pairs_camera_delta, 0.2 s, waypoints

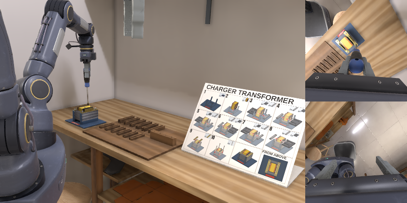R -40 -141 599, -3 97 25, 20 25 -95, 110. L -332 -137 1529, -1 97 25, -3 -25 97, 31. Base. Camera 493, 3 -97 -25

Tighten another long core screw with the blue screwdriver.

R: position x=+0 y=+0 z=+0 rotation rx=+0.0 ry=+0.0 rz=+0.0 | L: position x=+0 y=+2 z=-1 rotation rx=-1.0 ry=+28.6 rz=+7.3 grip=-9 | base forward=+0 left=+0 turn_left=+0.0
